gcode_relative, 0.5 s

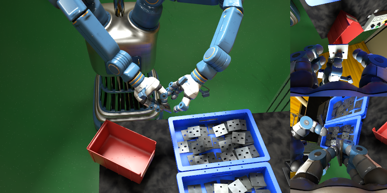R 550 145 804, 46 67 -58, 19 -72 -67, 0, tips 0 -10 115, 15 11 120, -15 11 120. L 548 197 812, 26 -64 -73, 96 8 27, 62, tips 0 42 113, 15 -42 115, -15 -42 115. Camera 1114 42 1637, -58 4 -81, 8 100 0

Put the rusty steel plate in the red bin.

T1 G91 G1 X11.8 Y-69.4 Z-10.6 A-11.3 B5.4 C-14.3 S0.0
T2 G91 G1 X-11.2 Y44.3 Z30.6 A6.4 B-1.5 C3.0 S96.2
T2 M100 (thumb) 0.0 10.4 -0.2
T2 M100 (index) 0.0 -11.1 0.1
T2 M100 (middle) 0.0 -9.7 0.4
